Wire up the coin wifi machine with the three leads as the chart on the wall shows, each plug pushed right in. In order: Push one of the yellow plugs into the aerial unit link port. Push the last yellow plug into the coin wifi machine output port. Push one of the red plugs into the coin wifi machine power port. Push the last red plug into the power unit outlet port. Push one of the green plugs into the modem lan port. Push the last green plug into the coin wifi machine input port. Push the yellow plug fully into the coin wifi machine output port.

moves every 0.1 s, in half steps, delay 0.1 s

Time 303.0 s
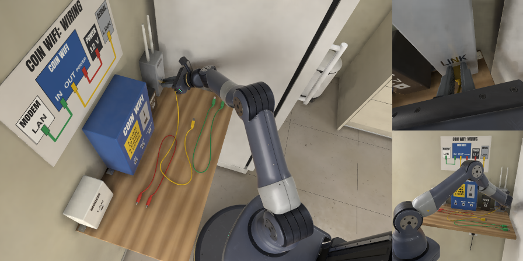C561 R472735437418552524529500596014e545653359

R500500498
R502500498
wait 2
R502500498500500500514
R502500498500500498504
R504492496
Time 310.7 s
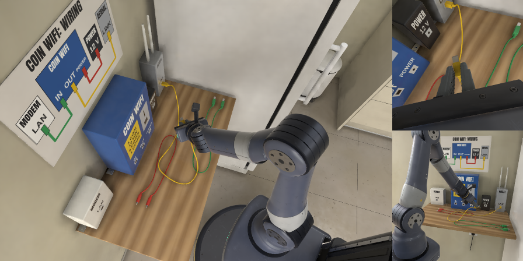C561 R494722377466572560586498550014e554614305

R438502436496446504500
R438514442496448504500
R435526446498446504500
R437538454502446506500
R440544466505450510500
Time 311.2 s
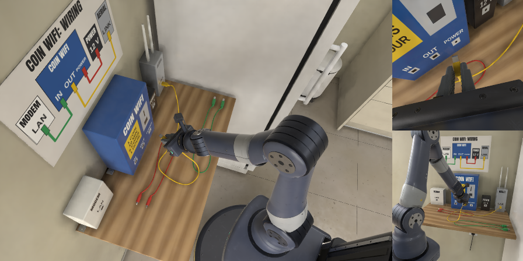C561 R476727361439572534551502586014e550616308

R449544481507458511500
R462540491507468509500
R482524499506482506500
R496508502
hold
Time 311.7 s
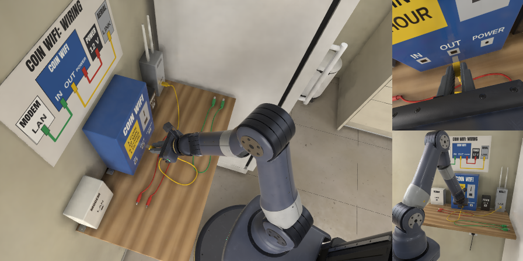C561 R468735358428566522529500596014e541622317

R502500500500500500500
hold
R498500500
R494498500
R492498501
R492498501
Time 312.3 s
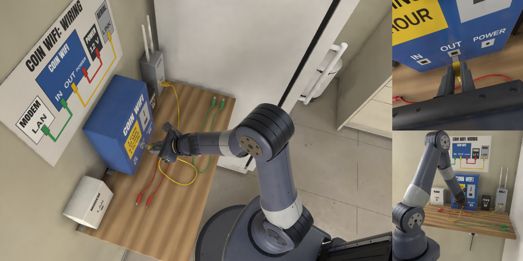C561 R467735359428566522529500596014e540622317

R490500503
R490500503
R490498503
R492498503
R488498503
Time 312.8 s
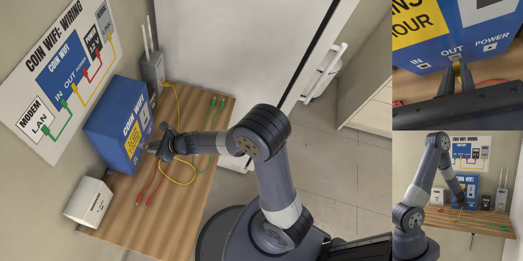C561 R464735359428566522529500596014e539623318

R484498505
R482496507
R480496507
R478496507
R478498507500498502500
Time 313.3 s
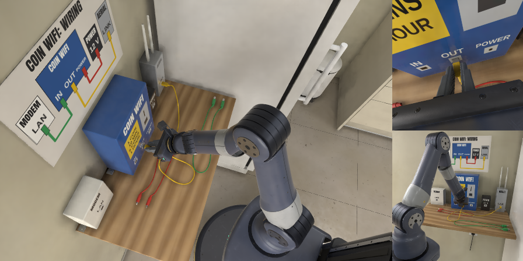C561 R463735360429567522529500596014e538623318

R473498508
R471496508
R473496508502500504500
R473498508502500502500
R473498508
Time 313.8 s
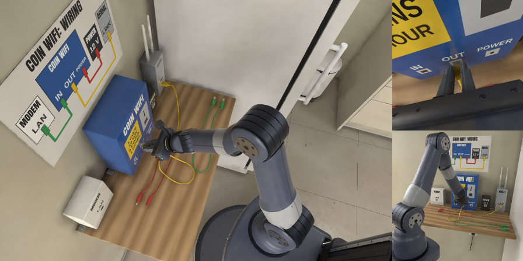C561 R461735360430568521529500596015e538624318

R473498508
R475498508500498504500
R475500508
R473500508500500502500
R498502502500500500500
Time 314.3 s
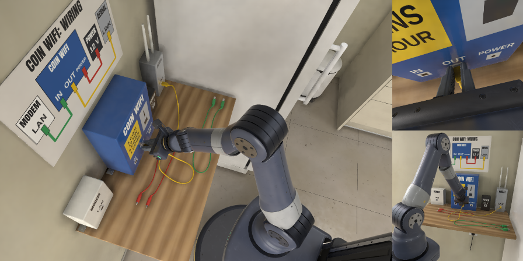C561 R460735361430569521529500596014e537624318

hold
hold
hold
hold
R500502500
R502502500
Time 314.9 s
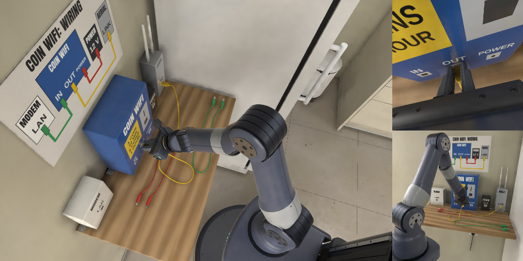C561 R460735361430568521529500596014e537624318

hold
hold
R502502498500500502500
R502502500502500504500
R500502500502500506500
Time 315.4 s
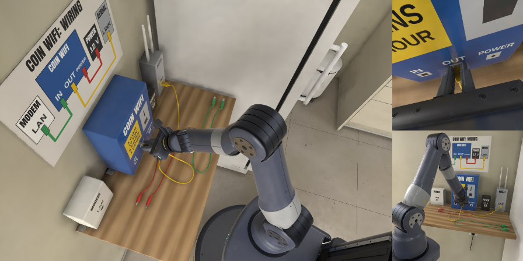C561 R460735361429567521529500596014e537624318

R498502502
R494500502
R492500503
R488500503
R486500505
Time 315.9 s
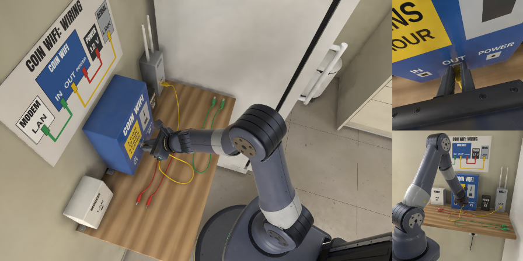C561 R460735361429567522529500596014e537624318

R482500507
R480500507
R475500508
R473500508
hold
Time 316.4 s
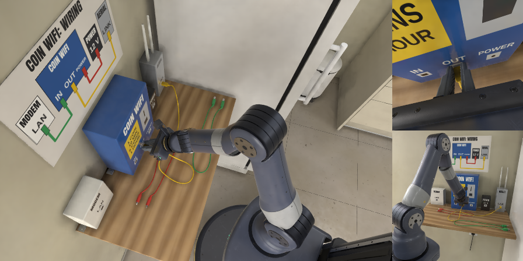C561 R460735361429567521529500596014e537624318

R475500508
R496502502500500500500
hold
hold
hold
hold
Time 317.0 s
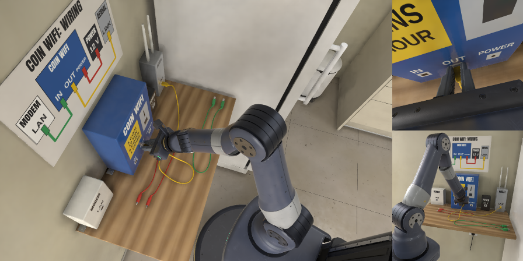C561 R460735361429567521529500596014e537624318

R500500500500500500500
hold
hold
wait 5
R502500500500500500514
R502500500500500500506
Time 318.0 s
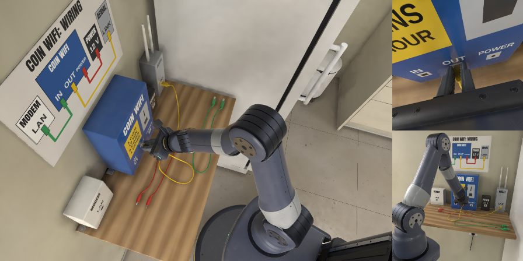C561 R460735361429567521529500596014e537624318

hold
hold
hold
R502498500500500502500
R504500500502500506500
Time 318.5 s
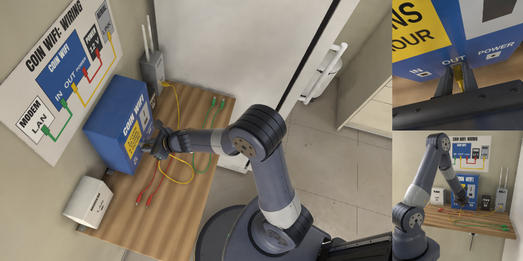C561 R460735361429567521529500596020e537624318

hold
hold
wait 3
R500500498
hold
hold
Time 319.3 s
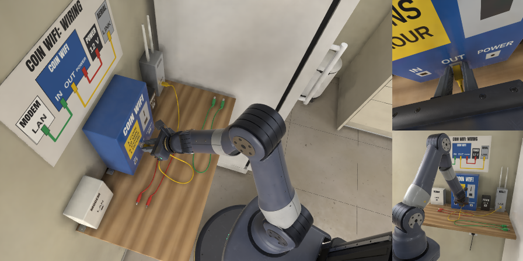C561 R460735360428566522529500596020e537624318

hold
R502496500500500500480
hold
R504496500
hold
hold
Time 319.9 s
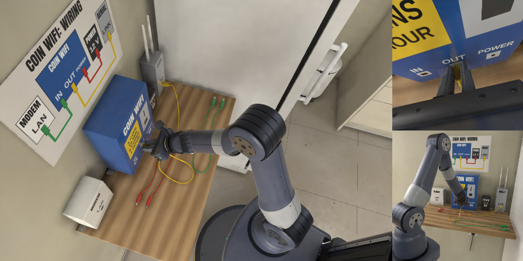C561 R460735360428566522529500596014e537624318

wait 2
R502498500
hold
R498498502
R496498502
R492498503
R490498505
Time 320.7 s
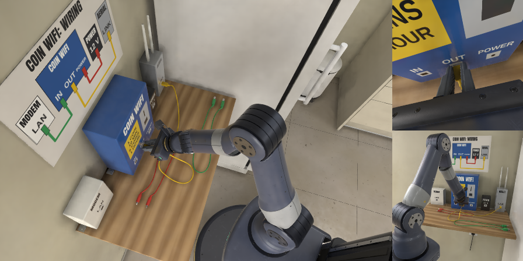C561 R460735360428566522529500596014e537624318

R486498505
R486498505
R482498507
R480498507
hold
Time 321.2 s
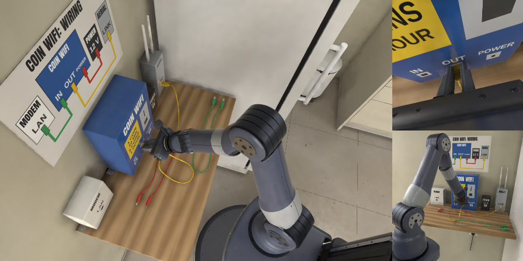C561 R460735361428566522529500596014e537625318

R482498507
R484498507
hold
hold
R490498503
R494498504
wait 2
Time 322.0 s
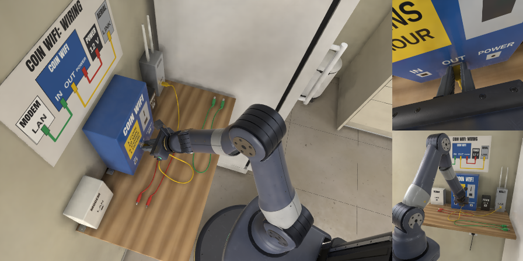C561 R460735361428566522529500596014e537624318

R500500500500500500500
hold
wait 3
R502498500
hold
hold
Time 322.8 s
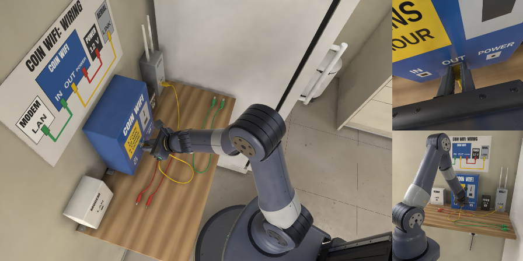C561 R460735361428566522529500596014e537624318

R502500500500500500514
R502500500500500500509
hold
hold
R502494500
R504482498500500502500
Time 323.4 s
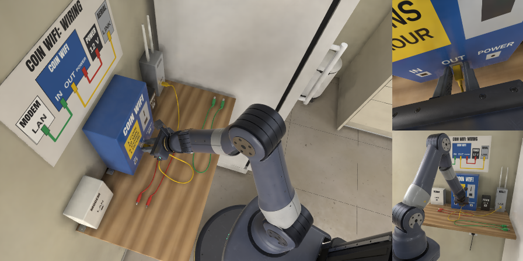C561 R460735361428566522529500596023e537624318

R506470496502496502500
R513470491504486502500
R519474485504474504500
R524476474504462504500
R525478462504454502500
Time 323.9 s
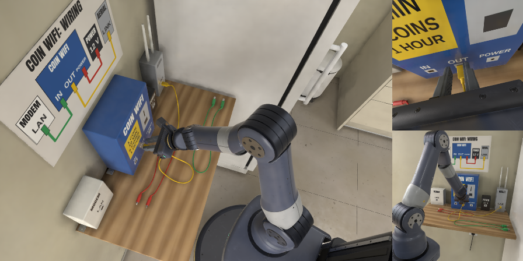C561 R463728358424564513515498599023e544621317

R521484453502450498500
R517488449500450496500
R514494447500448496500
R510500445502448498500
R506506444502450498500
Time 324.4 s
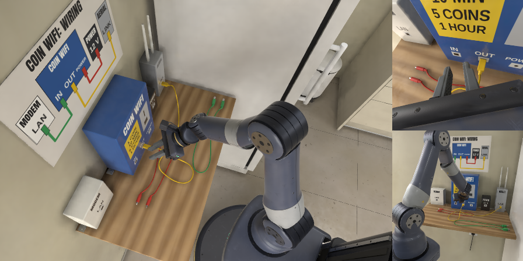C561 R468725345427565478469497595023e546621318

R506510444500450496500
R504514446500450496500
R503518448500450496500
R503524452500450498500
R503528458500450498500
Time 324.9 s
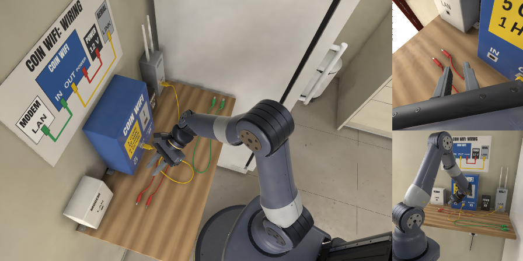C561 R469729330447567448429498570023e538625322

R502530464502450498500
R504532474502454498500
R505530482500460498500
R505524490500468498500
R504512496500482500500
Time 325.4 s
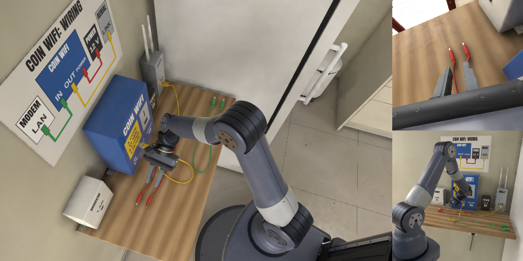C561 R470737323474568432406499534023e527634326

hold
hold
hold
R493506478
R485510453500498500500
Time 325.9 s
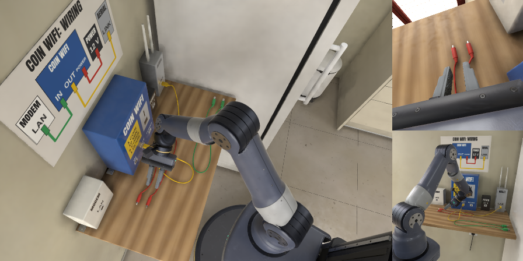C561 R470739321477568430405499530023e526635326

R482512443
R485514449
R490518465
R495522482
R498516494
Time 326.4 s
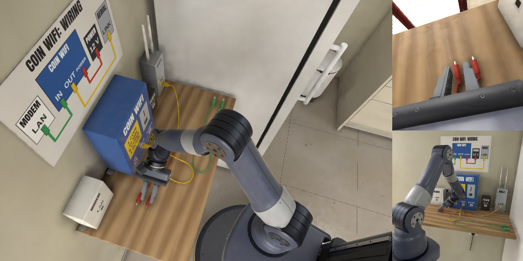C561 R466744310478568430404499529023e522636322

hold
hold
hold
R502498500500500500487
hold
hold
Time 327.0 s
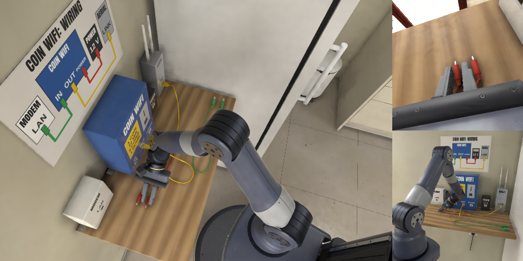C561 R466745310478568430404499529012e521636322

hold
R502502500
R502510500
R502512500
hold
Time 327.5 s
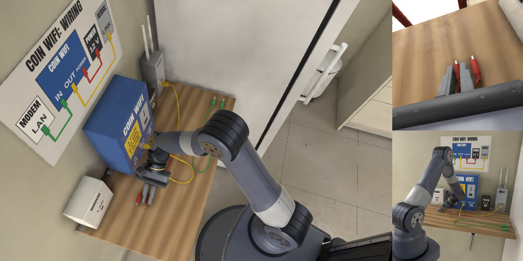C561 R466745310478568430404499529012e521637323

hold
R502482502502512500494
R503454508502526500494
R506430524502538502494
R511424541500546502500
R514430557498550502500
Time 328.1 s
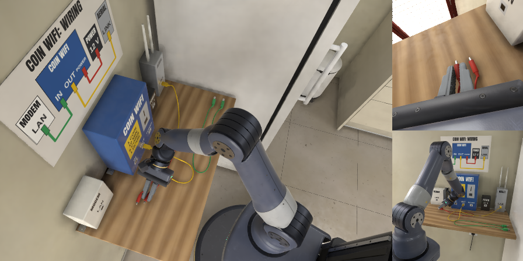C561 R466735314463568437413498549011e533626318

R517442571498550502500
R521456582500550502500
R522468590500548502500
R522480596500548502500
R519490600500550502500
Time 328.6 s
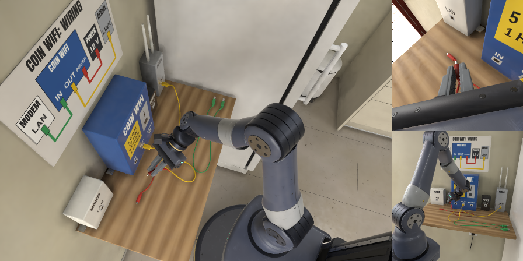C561 R471722335437567460445498583011e548619317

R517500599500550502500
R515508599500550502500
R510518597500550502500
R502526588500550502500
R493534578498550500500
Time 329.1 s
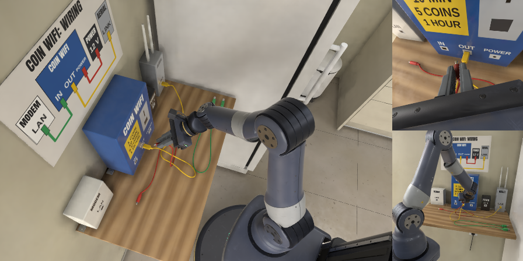C561 R474724362425565493489498599011e550621322

R485540567498550500500
R479540547498544498500
R478536529498534496500
R485522513500518498500
R496508502500506500500
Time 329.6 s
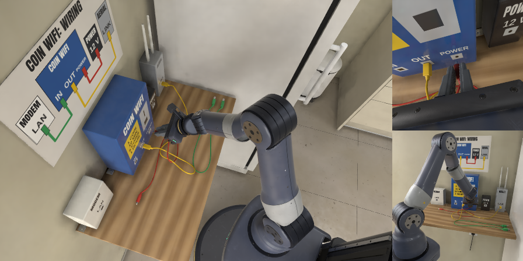C561 R470734376429567520527500596011e542625326

hold
hold
hold
hold
R498500500
R496500498498500498500
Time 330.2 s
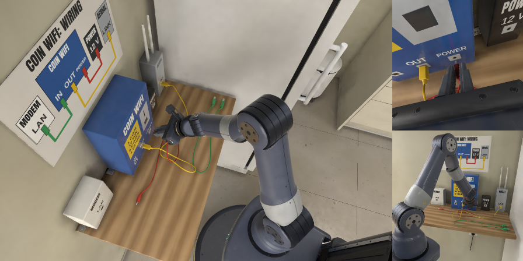C561 R470735376429567521528500596011e542625326

R494500498
R492498501500500498500
R492498503
R490498503
R490500501
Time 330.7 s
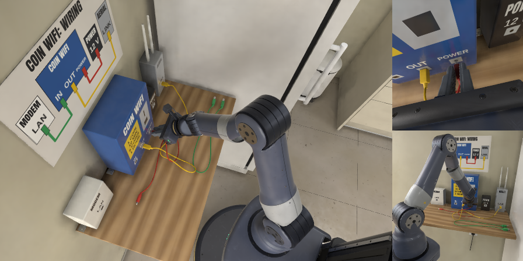C561 R467735376430568521528500596011e541626326

R488500503
R486500503
R484500505
R482500505
R484500505
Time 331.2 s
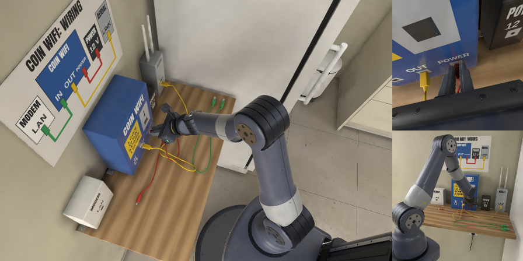C561 R466735377430569521528500596011e540626326

R482500505
R480500507
R476500506
R473500508
R498502502500500500500
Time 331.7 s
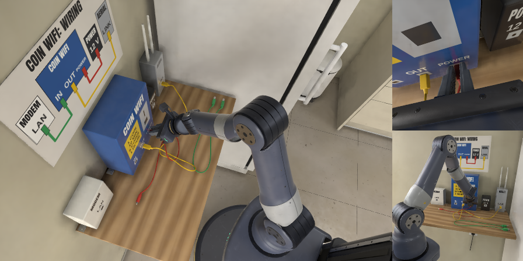C561 R465735377431570521529500596011e539627326

hold
hold
hold
hold
R498502500
R502502498
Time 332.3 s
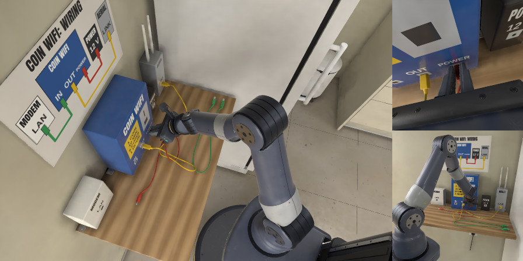C561 R465735377431570521529500596011e540626326

hold
hold
R502502498500500500517
hold
hold
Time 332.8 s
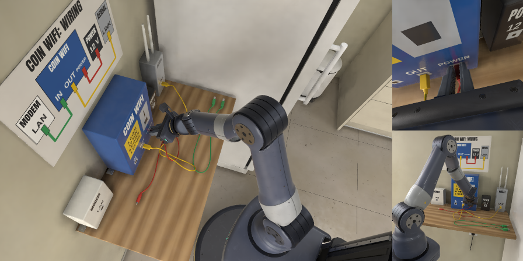C561 R465735377431569521529500596020e540627326

hold
R502496500
R508484499
R515470493500496500500
R521464479500480500500
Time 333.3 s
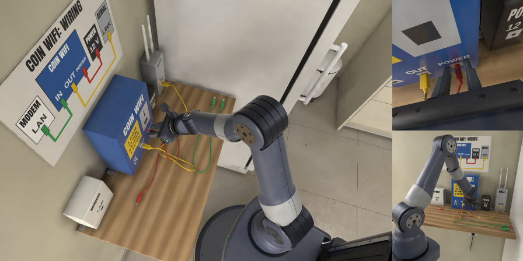C561 R466733376431569521528500596028e542625324

R524466466502464502500
R520472447502454502500
R509478430500448502500
R498488416500446500500
R490494409500446500500
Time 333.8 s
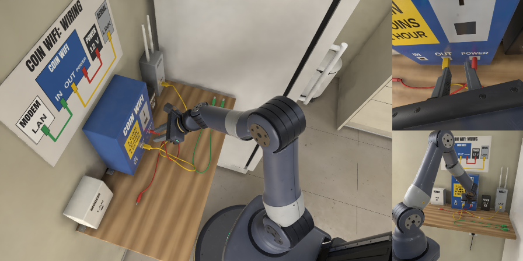C561 R470726363427568494491499600028e547622322

R482504405498446500500
R478512404498446500500
R476520406498446502500
R478528414498448502500
R481534429498448500500
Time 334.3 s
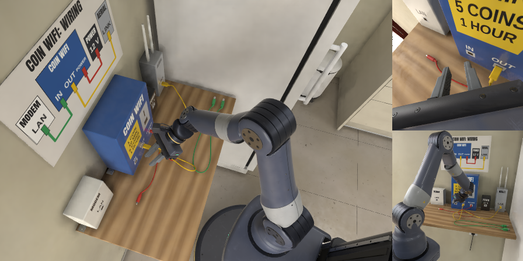C561 R465729338439568459444500583028e539625322

R486538441498448500500
R495538462498456502500
R499534478500466502500
R503520490500480500500
hold
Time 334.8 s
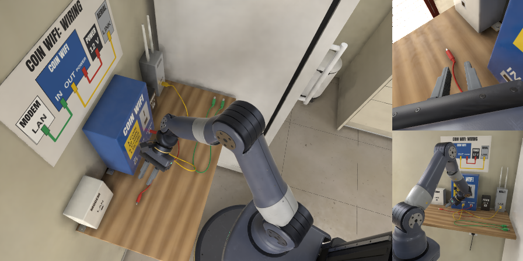C561 R463738326460567437416500554028e528634327

hold
hold
hold
hold
R492504475500502502503
R481508453500504502500
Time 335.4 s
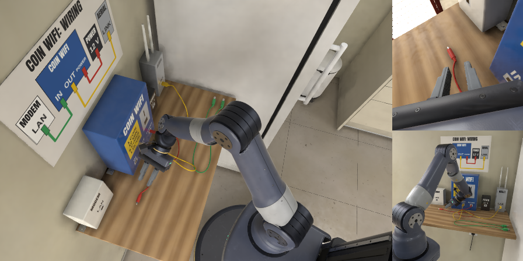C561 R462739324460567437416500554028e527634326

R478510442500506502500
R480510447500506502500
R486516463
R495522480
R500516494
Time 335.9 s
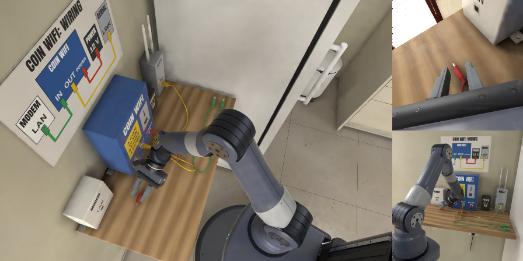C561 R457743313457566439418500557031e523634321

hold
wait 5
R504498500
hold
hold
hold
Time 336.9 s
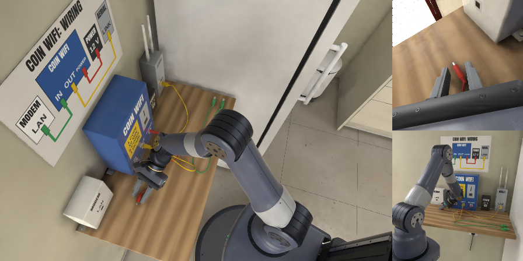C561 R458744313457566438418500557031e523635322

R502500500500500500480
hold
hold
hold
R500498498500500500497
hold
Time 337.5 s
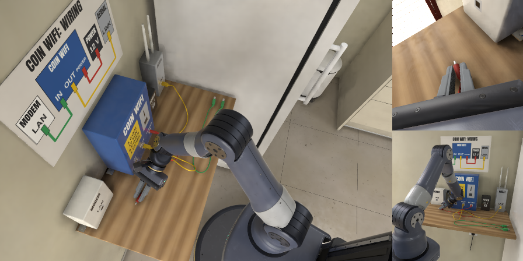C561 R458744312457566438418500557012e523635322

R502502500
R502510500500502500500
R500514500
hold
hold
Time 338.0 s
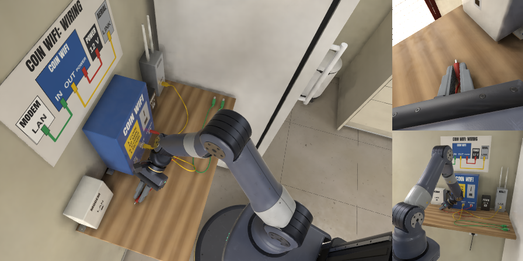C561 R458745312457566438418500557011e522636322

R502478506500512500494
R503448516500522500494
R514426537502530500494
R522426560502536500500
R529434580500538500500
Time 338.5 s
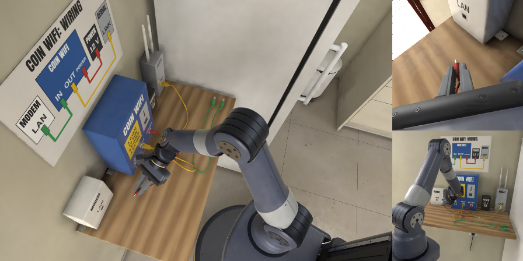C561 R460732320445567450432500573011e534626318

R534446592500538500500
R537460601500534500500
R537470605500532502500
R537480609500532500500
R535488609500532500500
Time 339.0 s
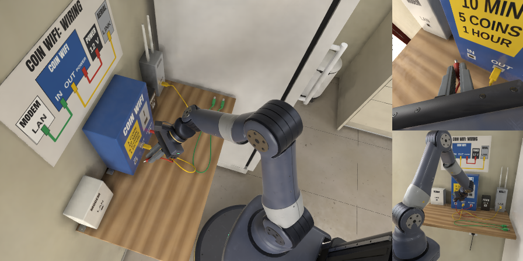C561 R469722348431566470460500591011e546621320

R533496610500532500500
R531500612500532500500
R531506612500532500500
R527512612502532500500
R519520611502536500500
